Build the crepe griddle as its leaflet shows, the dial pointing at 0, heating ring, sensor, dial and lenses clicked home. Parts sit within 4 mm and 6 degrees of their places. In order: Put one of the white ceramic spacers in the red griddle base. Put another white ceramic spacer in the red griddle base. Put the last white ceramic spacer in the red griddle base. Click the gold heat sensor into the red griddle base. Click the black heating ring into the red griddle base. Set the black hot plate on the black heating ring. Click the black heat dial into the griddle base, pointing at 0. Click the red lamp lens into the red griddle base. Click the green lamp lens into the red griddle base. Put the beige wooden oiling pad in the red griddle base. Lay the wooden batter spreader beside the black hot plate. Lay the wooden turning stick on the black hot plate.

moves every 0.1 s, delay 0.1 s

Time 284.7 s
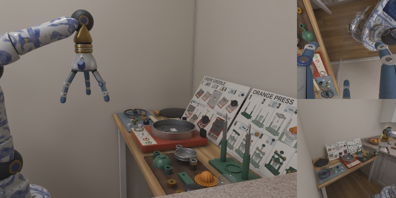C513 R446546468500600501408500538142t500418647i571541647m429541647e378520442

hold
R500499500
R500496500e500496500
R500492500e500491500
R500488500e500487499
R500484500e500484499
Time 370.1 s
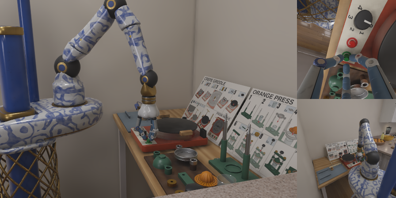C513 R502599509500600500600500510015t500485647i513508647m485509647e467465525

R500503500t500503499i496498498m503498499
R500506500t500508497i491495495m508495496
R500509500t500506497i493496495m506497496
R500509500m505497497
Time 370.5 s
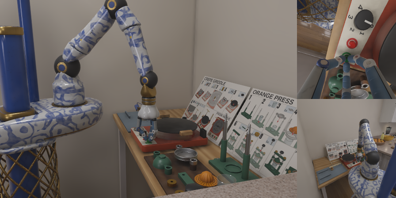C513 R502600509500600500600500510007t500489646i510506646m489506646e468466525

hold
hold
hold
R501501500t500502499i497498499m502498499
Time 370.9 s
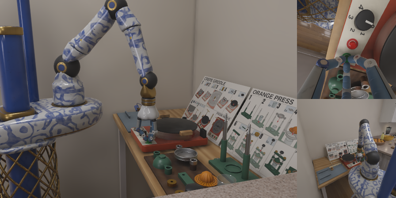C513 R501601509500600500600500510007t500490646i510506645m490507645e468466525

R501495500t500500501i499500500m501500500
R501490500t500499500i501501500m499501500
R501485502t500498500i503502500m498502500
R499479513t500492500i507503501m493503501
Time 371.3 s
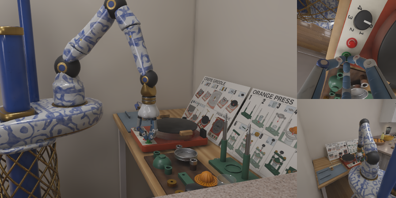C513 R502599509500600500600500510006t500490646i509506645m490506645e467465525

R498476527500499500500t500487500i511506501m489506501
R497482544t500483501i515508501m485508501
R496492556500498501500t500487501
R495498561t500492500
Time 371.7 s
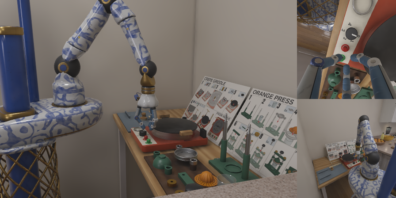C513 R501590521501600500599499511029t500477646i519511646m480512646e460458534

R495500562501499500500
R495501562501499500500
R495501561500498500500
R496501562
